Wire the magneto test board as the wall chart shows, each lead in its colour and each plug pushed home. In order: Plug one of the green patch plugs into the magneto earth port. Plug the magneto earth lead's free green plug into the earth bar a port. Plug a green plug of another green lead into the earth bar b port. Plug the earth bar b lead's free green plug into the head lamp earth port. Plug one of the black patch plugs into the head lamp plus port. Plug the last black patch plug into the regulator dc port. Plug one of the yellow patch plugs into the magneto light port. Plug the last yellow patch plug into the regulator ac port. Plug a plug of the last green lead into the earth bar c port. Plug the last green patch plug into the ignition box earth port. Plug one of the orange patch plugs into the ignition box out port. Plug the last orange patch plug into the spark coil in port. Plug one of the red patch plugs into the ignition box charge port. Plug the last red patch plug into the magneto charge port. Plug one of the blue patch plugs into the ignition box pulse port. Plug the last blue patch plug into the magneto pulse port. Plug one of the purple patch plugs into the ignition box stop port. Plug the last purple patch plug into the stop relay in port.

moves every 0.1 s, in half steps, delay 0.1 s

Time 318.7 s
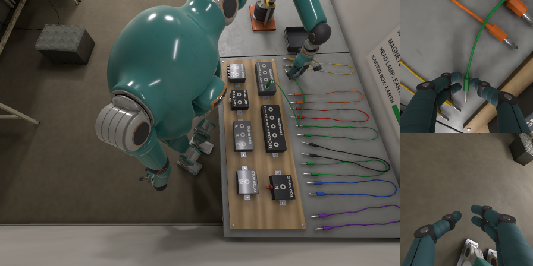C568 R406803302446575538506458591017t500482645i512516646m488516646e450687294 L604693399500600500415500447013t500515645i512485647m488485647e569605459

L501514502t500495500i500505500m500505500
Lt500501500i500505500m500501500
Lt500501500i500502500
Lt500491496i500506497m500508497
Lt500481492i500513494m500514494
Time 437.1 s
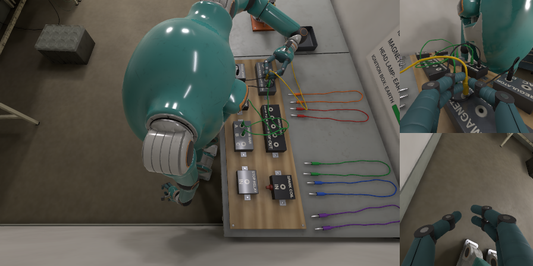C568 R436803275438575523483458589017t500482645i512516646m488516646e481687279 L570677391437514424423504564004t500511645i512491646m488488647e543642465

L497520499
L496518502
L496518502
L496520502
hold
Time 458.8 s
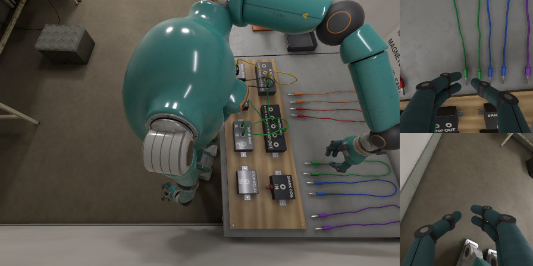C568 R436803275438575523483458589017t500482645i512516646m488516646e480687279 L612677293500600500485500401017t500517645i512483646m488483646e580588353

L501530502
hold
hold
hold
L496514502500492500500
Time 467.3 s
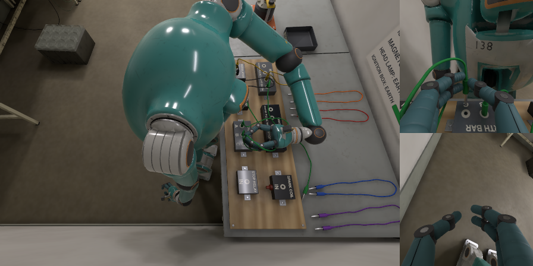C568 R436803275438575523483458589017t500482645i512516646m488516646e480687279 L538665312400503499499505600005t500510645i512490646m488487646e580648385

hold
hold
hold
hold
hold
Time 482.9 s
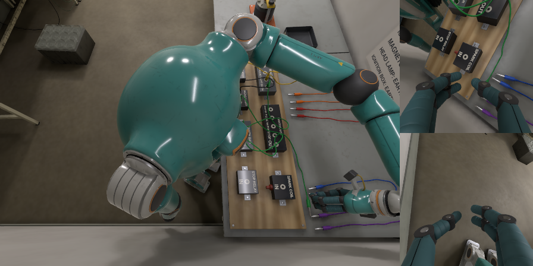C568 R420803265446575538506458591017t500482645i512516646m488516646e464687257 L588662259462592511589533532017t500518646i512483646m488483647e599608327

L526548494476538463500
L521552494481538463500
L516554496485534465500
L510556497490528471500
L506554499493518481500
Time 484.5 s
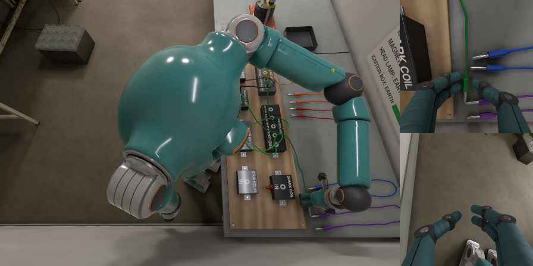C568 R420803265446575538506458591017t500482645i512516646m488516646e464687257 L595692258500600499600500496016t500518646i512484646m488484646e599620332

Li500499501
L498510501t500496500i500502501m500501501
L498514501t500495500i500503501m500502501
L496516502t500495500i500504501m500503501
L494518501t500495500i500505500m500504500
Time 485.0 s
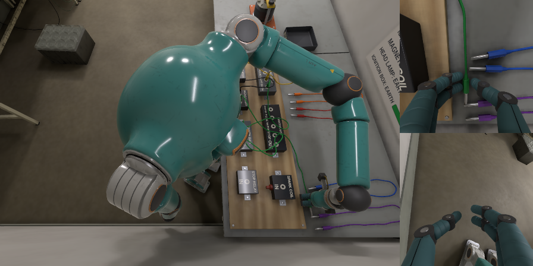C568 R420803265446575538506458591017t500482645i512516646m488516646e464687257 L595693258500600499600500497012t500516646i512487646m488487646e599621332

Lt500494500i500505500m500505500
L496518502t500499500i500505500m500502500
Lt500498499i500501500m500501500
Lt500489495i500506497m500507497
Lt500480491i500513494m500514494
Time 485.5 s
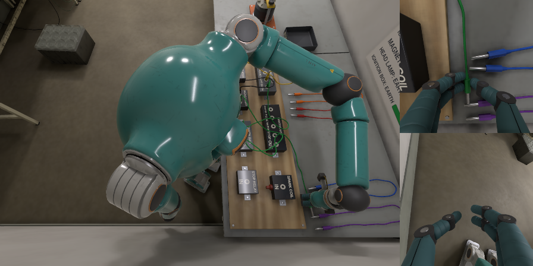C568 R419803265446575538506458591017t500482645i512516646m488516646e463687257 L595693258501600499600499497008t500516646i512491646m488490647e599621332

L496516502t500475488i500517492m500517492
L496510502t500479490i500514493m500515493
L496500502t500481491i500512494m500513494
L497486504t500483492i500511495m500512495
L499470503t500484493m500511495
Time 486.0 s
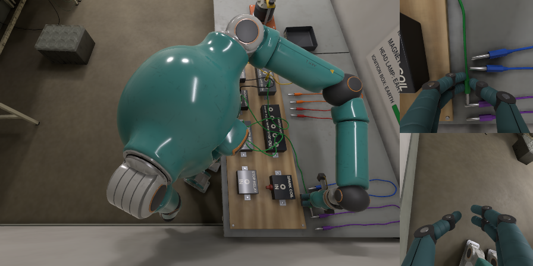C568 R420803265446575538506458591017t500482645i512516646m488516646e464687257 L594693258500600499600500496004t500513645i512492646m488491646e599620332

L498450505499498503500i500510496
L496436513499494507500t500485494m500511496
L493428526499484516500e519464533
L491426536498472526500t500486494i500510496m500510496
L489434544498464532500
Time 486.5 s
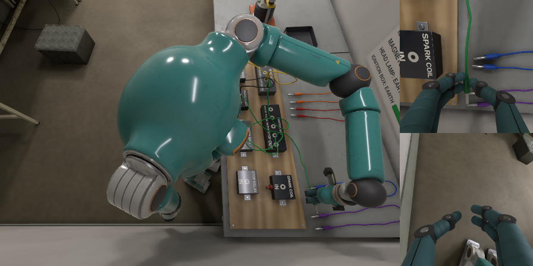C568 R420803265446575538506458591017t500482645i512516646m488516646e464687257 L593677262492600498600508505005t500512645i512491646m488490647e603613340

L487442549501462538500
L485454555505462540500
L484460557507462539500i500510496
L484468560510462542500
L484474560511462544500
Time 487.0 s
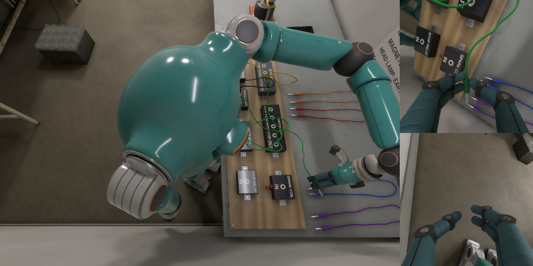C568 R420803265446575538506458591017t500482645i512516646m488516646e464687257 L589663276460592492583539539005t500512645i512491646m488490647e607613357

L484480560516464544500
L484484560517466543500e498508562
L482488561520468544500
L483490563523470545500
L482496565525472545500
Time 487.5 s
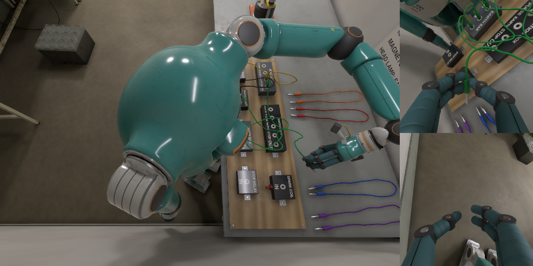C568 R420803265446575538506458591017t500482645i512516646m488516646e464687257 L584658291433573488549556567005t500512645i512491646m488490647e606616372

L481498564525474545500
L481502564527476544500
L481506564530480545500e484512548
L480512566531482547500
L481516564532486544500
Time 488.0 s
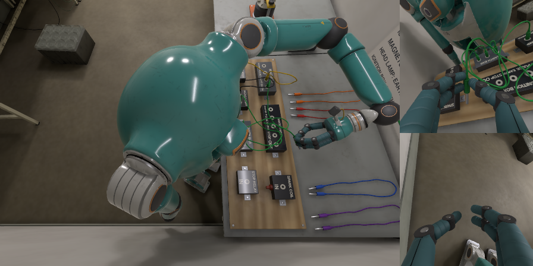C568 R420803265446575538506458591017t500482645i512516646m488516646e464687257 L578657310410540484504546589005t500512645i512491646m488490647e601621390

L480522566532490544500
L481524564530492541500
L481526555527494536500
L484526544522498529500
L487528536514500520500
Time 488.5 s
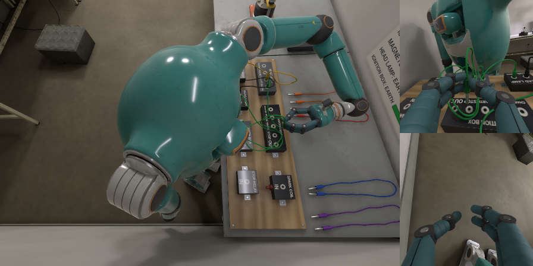C568 R420803265446575538506458591017t500482645i512516646m488516646e464687257 L573661325402511482484519597005t500512645i512491646m488490647e597626397

L491526527507500510500e495506507
L495514516504500503500
L498504505
hold
hold
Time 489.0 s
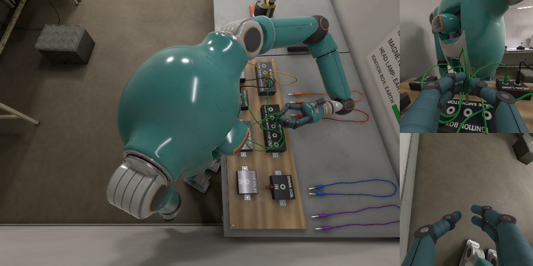C568 R420803265446575538506458591017t500482645i512516646m488516646e464687257 L571666332402503482483510598005t500512645i512491646m488490647e596628399

hold
L507514501501500502500t500484493i500512495m500513495
L510528502t500482492i500513494m500514494
L503528501503500501500t500482491m500515493
L495520498t500482491i500514494
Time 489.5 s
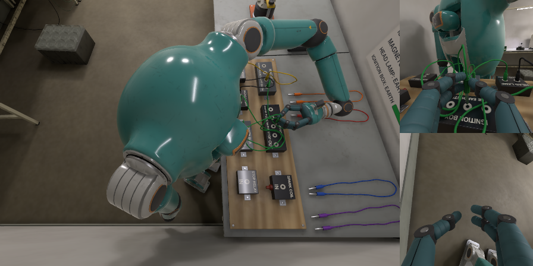C568 R420803265446575538506458591017t500482645i512516646m488516646e464687257 L572670332402502482482509598004t500512645i512491646m488490647e595631397

L492514497
L495512498
L500512500
L505514502
L505514502
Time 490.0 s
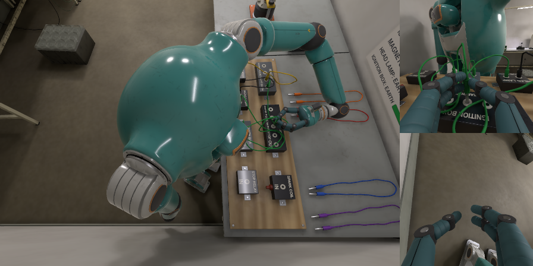C568 R420803265446575538506458591017t500482645i512516646m488516646e464687257 L572674331402502482482509598004t500512645i512491646m488490647e595633396

L503514501
hold
L498506501501500497500
L497504499500500496500
L497504499500500496500
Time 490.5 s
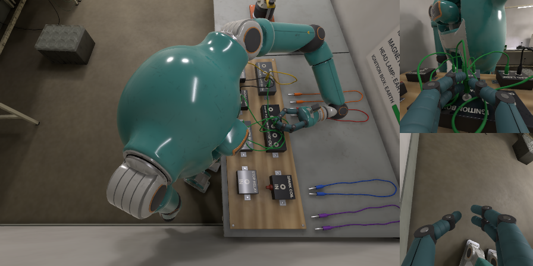C568 R420803265446575538506458591017t500482645i512516646m488516646e464687257 L572676332402503482483509598004t500512645i512491646m488490647e595634396

hold
L500502500501500497500
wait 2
Lt500484492i500512494m500513494
Lt500492496i500505497m500506497
Lt500501500i500497500m500498500
Lt500504500i500494500m500495500
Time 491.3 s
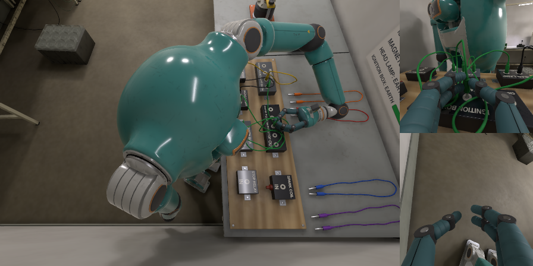C568 R420803265446575538506458591017t500482645i512516646m488516646e464687257 L571676331402505482483509598006t500513645i512490646m488489647e595633396

Li500494501
Lt500503501m500497500
L498496501504500495500i500499500m500499500
L496488502512498489500t500500501
L496486502513498486500t500494500i500505500m500505500
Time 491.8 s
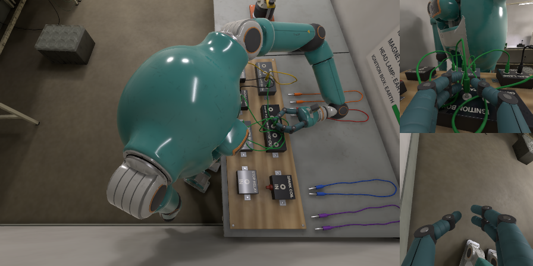C568 R420803265446575538506458591017t500482645i512516646m488516646e464687257 L571676332402508482483507598015t500517646i512485647m488485647e595631398

L498494501
L500502500t500493499i500505500m500505500
Lt500499500i500506500m500500499
L500504500t500497499i500501500m500503499
Lt500484493i500511495m500513495
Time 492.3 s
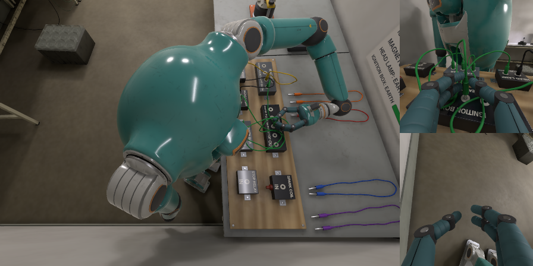C568 R420803265446575538506458591017t500482645i512516646m488516646e464687257 L571674332403514482482503598008t500513647i512490647m488486647e595629399

L500504500t500471483i500521488m500523489
L500506500t500463475i500528484m500530484
L500510500
L501514502t500465476
L499520503
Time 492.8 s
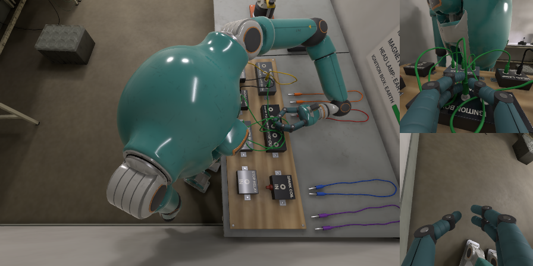C568 R420803265446575538506458591017t500482645i512516646m488516646e464687257 L571676332403513482482504598004t500510645i512490646m488488646e595630398

L496522502
L496520502
L498518501
L499518503
L499518503
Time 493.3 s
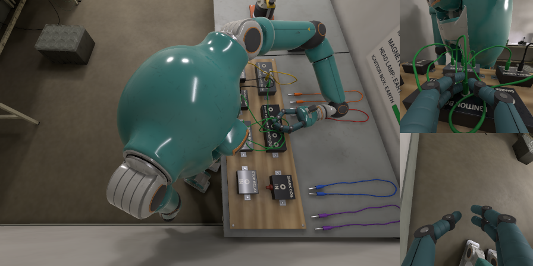C568 R420803265446575538506458591017t500482645i512516646m488516646e464687257 L571678332402513482483504598004t500510645i512490646m488488646e595632397

L499520503
hold
hold
L496508502t500469479i500525486m500527486e503494501
L499500503t500483490i500513493m500515493
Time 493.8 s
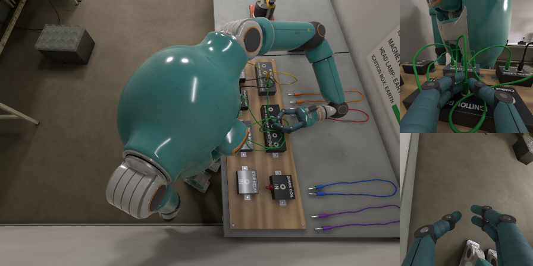C568 R419803265446575538506458591017t500482645i512516646m488516646e463687257 L571678332402512482483504598004t500510645i512490646m488488646e595631397

L506498504t500500499i500499499m500501499
L516494505t500507501i500494500m500497500
L534482510t500508501i500494500m500497500
L547470512504500500500i500495500m500497500
L539466511524496494500t500503500i500498500m500499500
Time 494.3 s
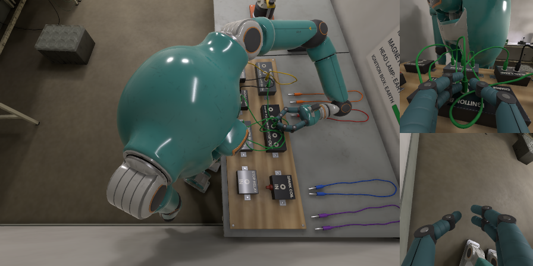C568 R420803265446575538506458591017t500482645i512516646m488516646e464687257 L576676333403514482482503598015t500517646i512485646m488484647e596629397

L531466511542492490500t500500499
L527466513554488486500t500499500
L522466513559484483500e506432517
L521468514561480482500
L522470516561478482500
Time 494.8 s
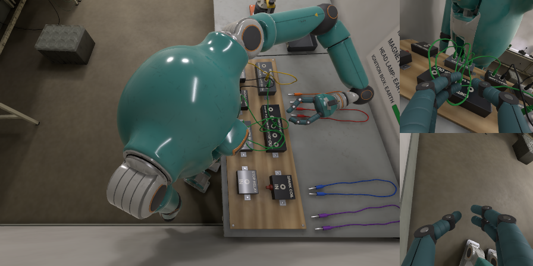C568 R420803265446575538506458591017t500482645i512516646m488516646e464687257 L584667337407533482470464588017t500518646i512483646m488484647e598612402

L520472517561474482500
L517474516559472483500
L518476518556468483500
L518478518555464481500
L518482518554462482500
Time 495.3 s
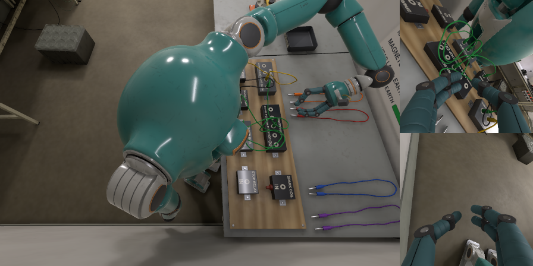C568 R420803265446575538506458591017t500482645i512516646m488516646e463687257 L589661341418555485446434552017t500517646i512483646m488484647e595601407

L517484520552460483500
L518486522551456481500
L517488520548454480500
L517490520545452479500
L518492522541450479500
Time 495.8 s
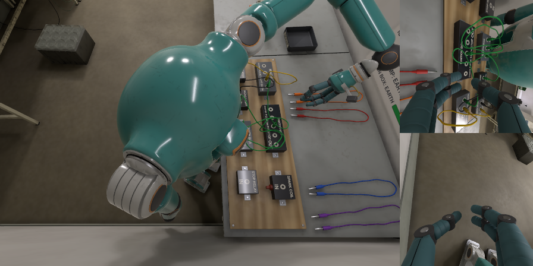C568 R420803265446575538506458591017t500482645i512516646m488516646e464687257 L594657346436576488424435493017t500517646i512483646m488484647e590591413

L517496525538448478500
L517500525536448477500
L517504525534446478500
L519506524531444477500
L519512524527442477500
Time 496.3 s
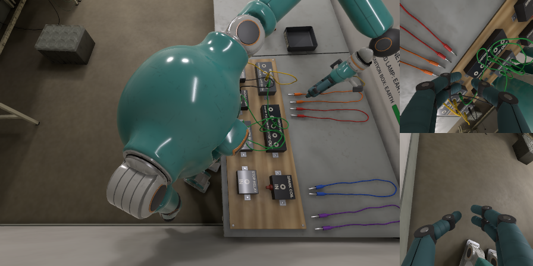C568 R420803265446575538506458591017t500482645i512516646m488516646e464687257 L600657354461592493434467433017t500517646i512483646m488484647e582584419

L520516526524442477500
L518524527521442476500
L518532527519442475500
L517542525514442475500
L516546523511448477500
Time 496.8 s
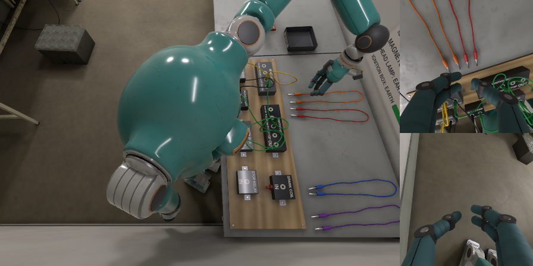C568 R420803265446575538506458591017t500482645i512516646m488516646e463687257 L606664361486599497476494403017t500517646i512483646m488484647e577582424

L509532513504468487500
hold
hold
hold
L504530507502490495500
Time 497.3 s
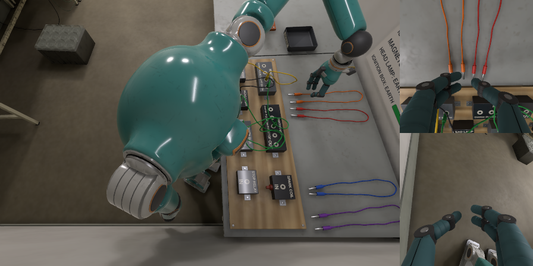C568 R420803265446575538506458591017t500482645i512516646m488516646e464687257 L608669363495600498495498400017t500517646i512483646m488484647e576582424

L509560513504482491500
L505570511504486494500
L505556504
L501532502
hold
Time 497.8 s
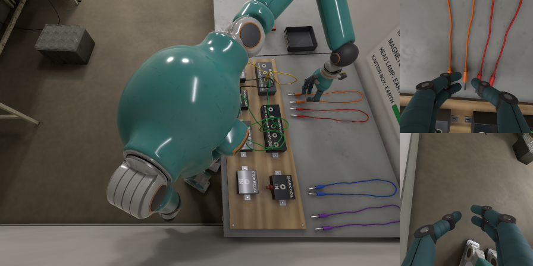C568 R420803265446575538506458591017t500482645i512516646m488516646e463687257 L609683365499600500504500400017t500517646i512483646m488484647e580587423

hold
hold
L497528504499500498500
L496554505499498498500
L495550503
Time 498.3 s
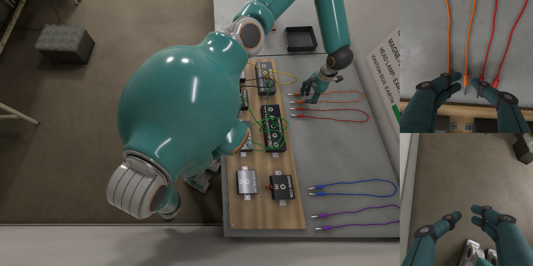C568 R420803265446575538506458591017t500482645i512516646m488516646e463687257 L609689365500600500505500400017t500517646i512483646m488484647e581589422

L498532501t500495500i500504500m500504500
L499522498m500505500
L500520500t500495500i500504500m500505500
L499516503t500495500i500505500m500505500
Lt500495500m500501500
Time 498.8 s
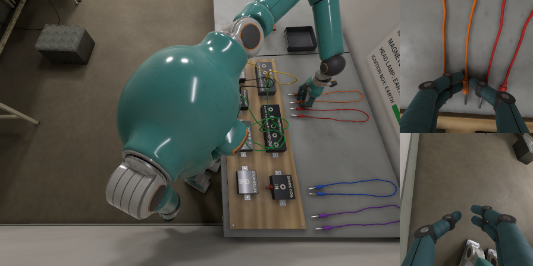C568 R420803265446575538506458591017t500482645i512516646m488516646e463686257 L609693365501600499505499400010t500513646i512487646m488486647e583591421

Lt500500499i500505500
Lt500495498i500503499m500504499
Lt500485493i500511495m500512495
Lt500476488i500517492m500518492
Lt500475487i500518491m500520492
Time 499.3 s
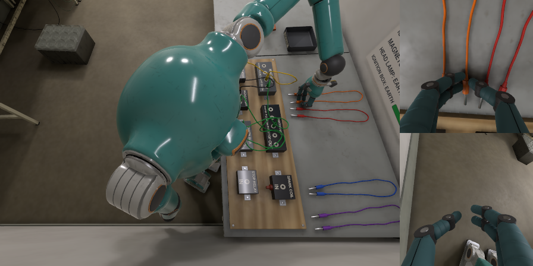C568 R419803265446575538506458591017t500482645i512516646m488516646e463687257 L609693365501600499505499400005t500511645i512490646m488487646e583591421

Lt500478489i500516493m500518493
L499508503t500481491i500514494m500516494
L499500503t500483492i500513495m500514495
L499488503t500484492i500512495m500513495
L498470501t500485493i500511495m500513495
